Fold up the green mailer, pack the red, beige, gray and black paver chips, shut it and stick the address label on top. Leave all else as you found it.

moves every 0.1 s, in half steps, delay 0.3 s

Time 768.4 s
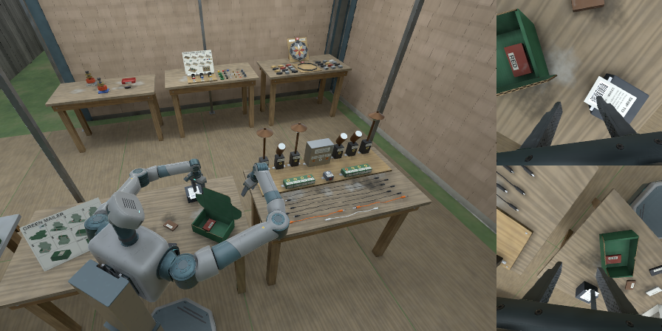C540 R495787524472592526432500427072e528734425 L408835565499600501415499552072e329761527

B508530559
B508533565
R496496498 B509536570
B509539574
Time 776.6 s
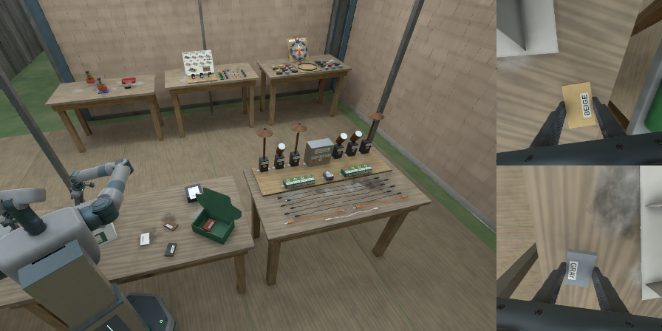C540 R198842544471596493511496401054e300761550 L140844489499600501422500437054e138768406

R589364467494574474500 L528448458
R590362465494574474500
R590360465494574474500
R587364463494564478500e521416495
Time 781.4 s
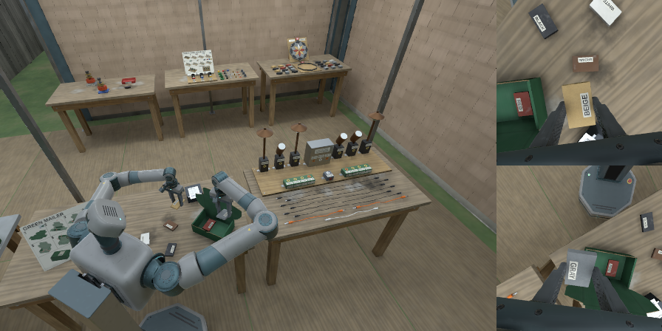C540 R463785478500600500408500540054e517722412 L378825533500600500409500541054e294758515

R491526511503500499500 L532502488
R483558527505500498500 L565508477
R474594543510502494500 L606516465
R472612555516502493500 L618520464500502500500
R466622561521502491500e477566549 L590516470
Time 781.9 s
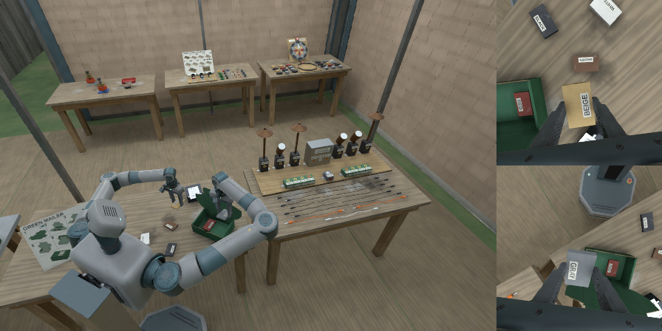C540 R463786479500600500408500540054e517723413 L379826532500600500409500541054e295758516

R463626562523500492500e472568551 L546506482
R462626561523500492500e469570552
R462626561522502489500 L496496498501500498500
R464628560522502489500
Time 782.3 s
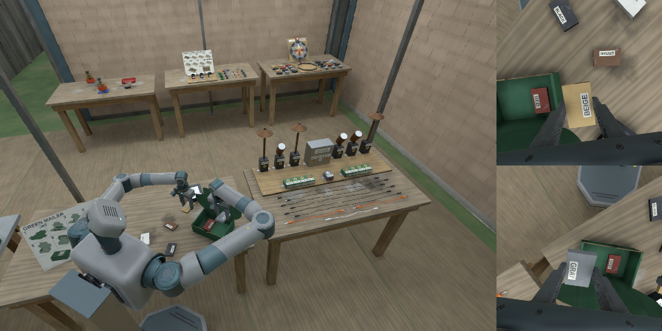C540 R459805488504600507409501541054e513732421 L397829527499600499409500541054e313762517

R467630560524502490500
R470632554523502492500
R475630546523502492500e459590530
R484620530517500494500
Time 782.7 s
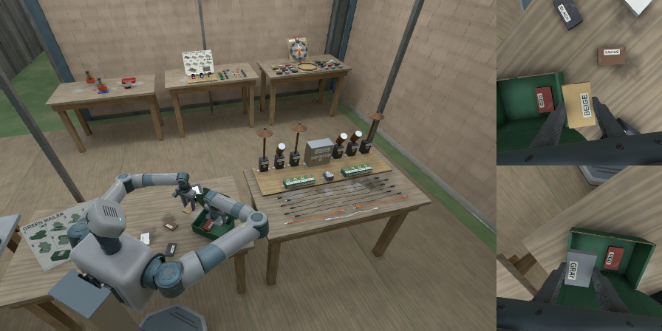C540 R452827499510598519409501542054e507745429 L398829526500600500409500541054e314762516

R492604514512500495500
R498580504508500498500
R500558500
R499532497
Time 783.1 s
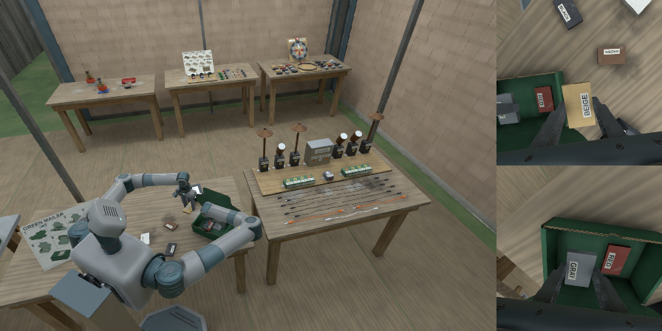C540 R448848507515594530410500543054e500760435 L398829527500600500409500541054e314762516

R499514497
hold
hold
R498498499500500500518
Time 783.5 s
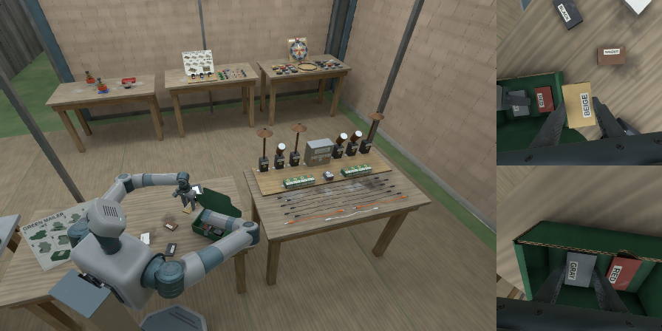C540 R448862508516593534410500543054e498769434 L398829526500600500409500541054e314762516

hold
hold
hold
hold
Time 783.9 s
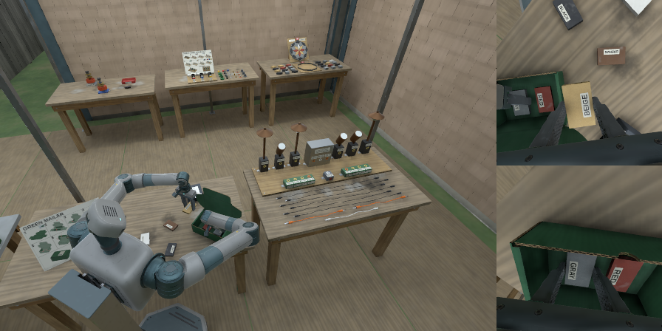C540 R448863508516593534410500543071e498769434 L398829526500600500409500541054e314762516

hold
R501476498
R501438498e509460505
R501394498e519432503
R501362498e521414503
R515350497e526406494 L516504493
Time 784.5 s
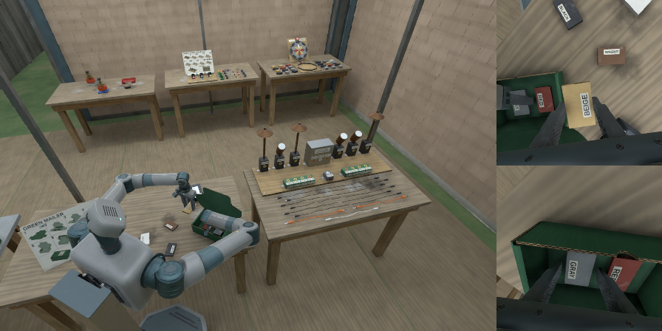C540 R448861508516593534410500543072e498769434 L398829526500600500409500541054e314762516

R541352500 L545516484
R571362500498498499500 L582534472e589516492
R594374499498496499500 L612548463502502501500
R598390499494480499500e547420439 L621558462
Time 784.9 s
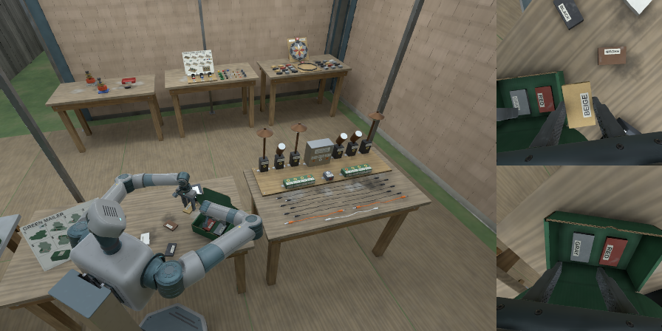C540 R449841508516593534410500543072e502756434 L399829526500600500409500541054e314762516

R589410496486454497500e537424445 L613568462501502498500
R575424496480432496500e528436454 L593574469501502498500
R566436496478420495500e519458465 L560578478
R563440498476418494500e511466476 L528580490
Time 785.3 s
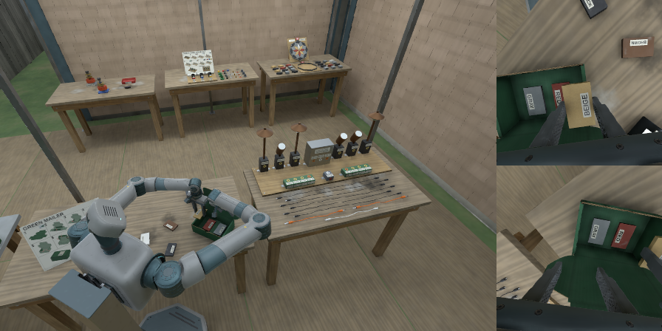C540 R463819508515593534408501540072e510741425 L416837521499600500409499542054e331766514

R566446496476416494500 L506576497
R569450495474414493500 L498562499
R574456495474410493500 L497544501
R564496492472404493500 L496528498
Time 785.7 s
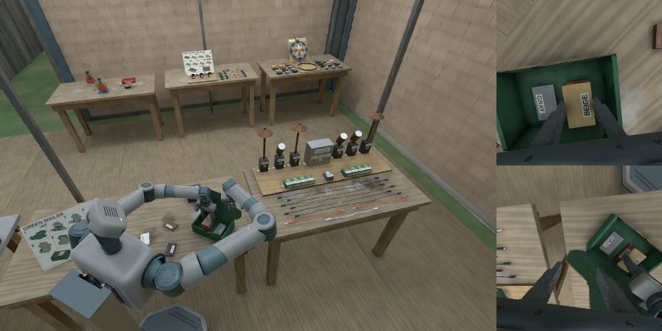C540 R476807508505597526400506497072e515731417 L429851517499600500410499543054e344773509

R549542490472400493500e474526547 L496512498
R526588489476418494500e475544546
R511604492485444494500e480552537
R500582496493472496500e486546526
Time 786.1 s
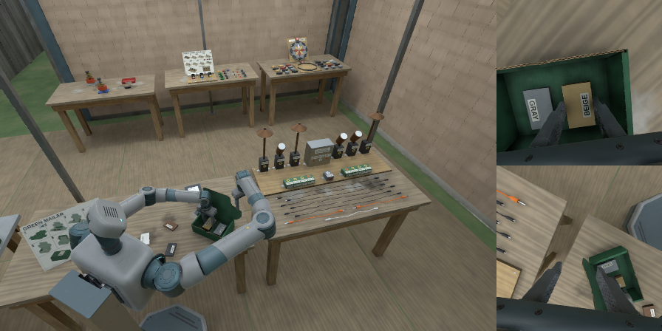C540 R490802507498600508420503439072e514729418 L429861517500600500410500543054e345779507

Re490526518
R498510499
hold
hold
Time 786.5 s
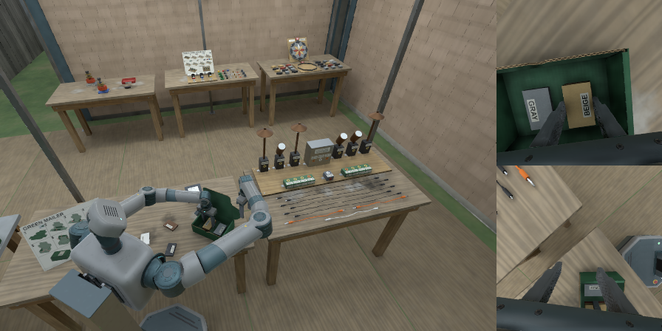C540 R493818506499600498444498417072e511736424 L429861517500600500410500543054e345779507

hold
hold
L498498499500500500518
hold
hold
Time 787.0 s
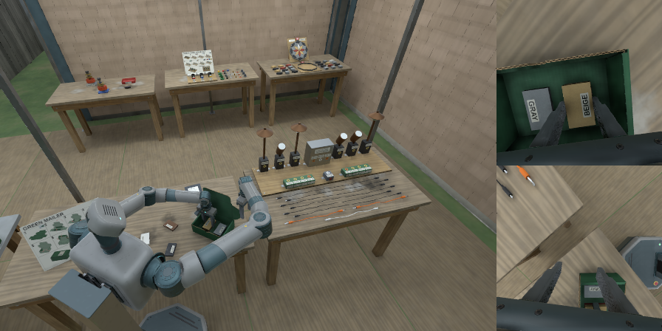C540 R493818506499600498444498417072e511737425 L429861517500600500410500543054e345778506

hold
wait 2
L496480498
L496446498500498500500
L498406499500492500500
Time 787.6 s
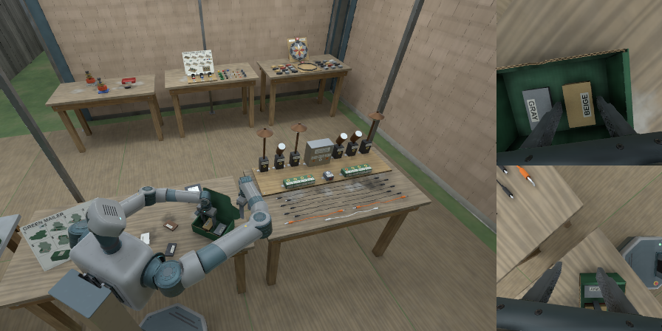C540 R493818506499600498444498417072e511737424 L429861517500600500410500543072e345778506

L498376499500486500500
L481376485500482500500e478442524
L446406457500480500500e444462526
L413448429500480500500e418488524
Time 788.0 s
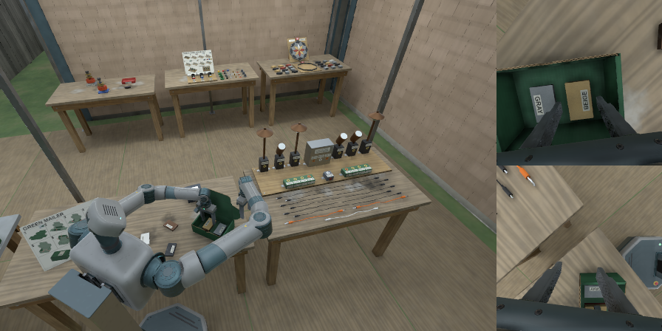C540 R493818506499600498444498417072e511737425 L429851517500600500409500541072e345775508

L391484412498480499500e404510518
L385506407497480501500e404526509
L384518404497478501500e406534501
L386524405499478502500e412538495
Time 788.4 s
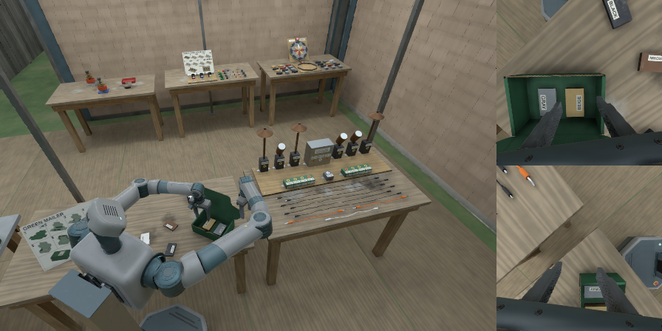C540 R493818506499600498444498417072e511737425 L422837511500600501405500531072e336767512

L386528405499478502500e414538491
L386532405497480501500e416540486
L386534405497480501500e414542482
L389534407497482501500e420540479
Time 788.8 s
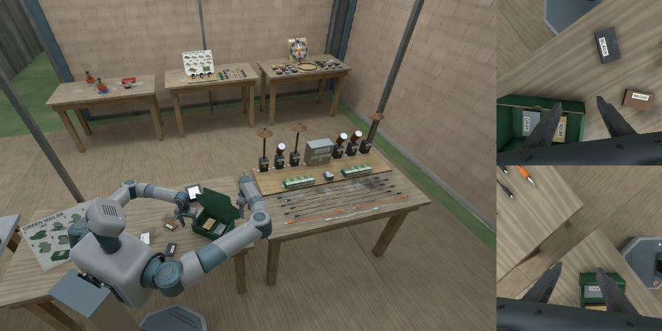C540 R493818506499600498444498417072e511737425 L403838496501600501402501519072e319772513

L394534410
L417526427499494502500
L449516456
L478506481
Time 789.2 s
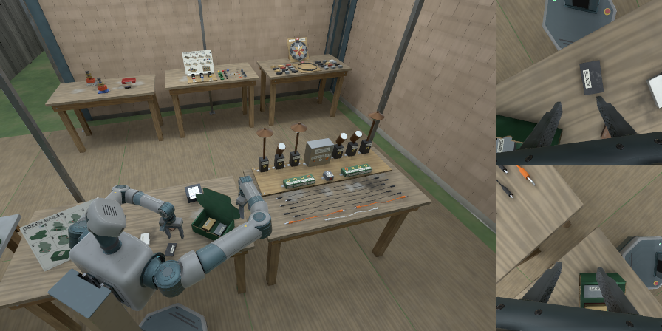C540 R493818506499600498444498417072e511737425 L381845478501600501400501505072e304779511

hold
hold
hold
hold
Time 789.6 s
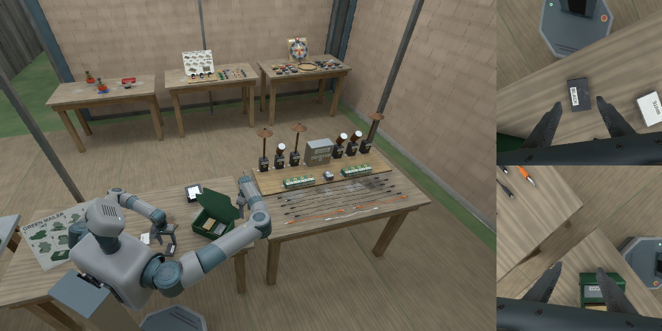C540 R493818506499600498444498417072e511737425 L372847470500600501400500504072e297783508

L498530499
L497562501
L497580501
L498574499
L498558499
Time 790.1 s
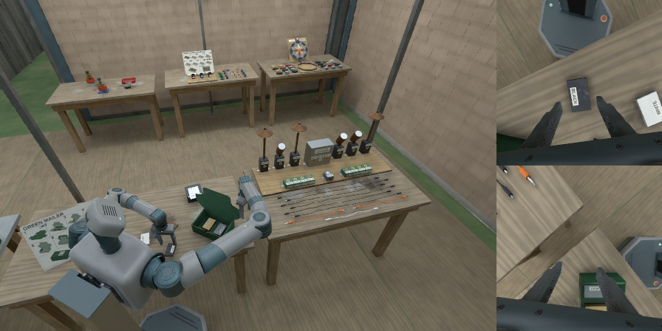C540 R493818506499600498444498417072e511737425 L372848471500600500400500504072e297784508

L499544497
L498524499
hold
hold
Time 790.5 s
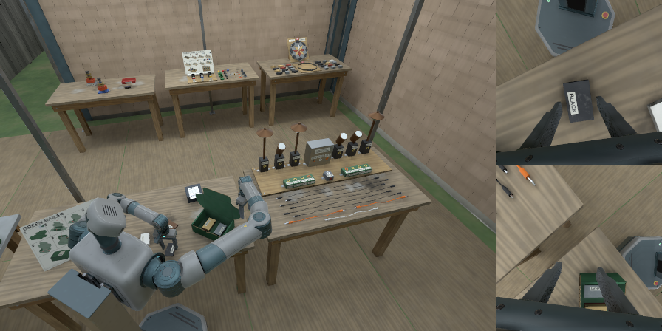C540 R493818506499600498444498417072e511737425 L372862471500600500400500504072e295791504

hold
L499498497500500500460
L499498497500500500460
L501498498500500500460
L500498500500500500490
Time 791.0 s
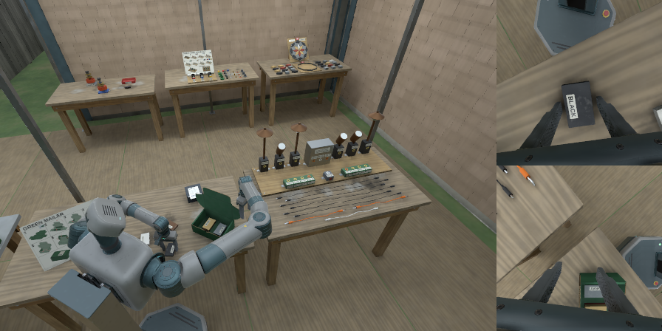C540 R493818506499600498444498417072e511737425 L372865471500600500400500504072e294792503

L500498500500500500490
L498498499500500500490
hold
hold
L499492497e502492505
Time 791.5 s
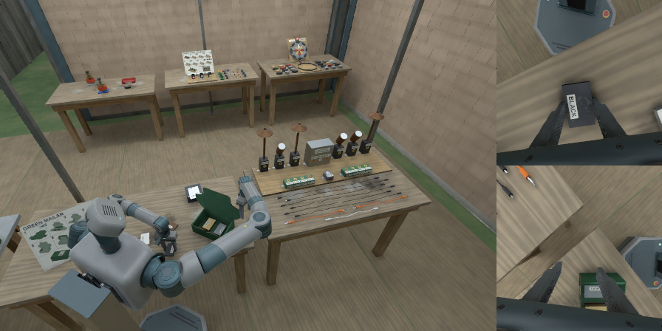C540 R493818506499600498444498417072e511737425 L372865471500600500400500504054e294792503

L499464497500502500500e506476515
L504428500500504500500
L525402512500508500500
L554394527500512500500
R499498497 L590412543500516500500
L617434557500518500500
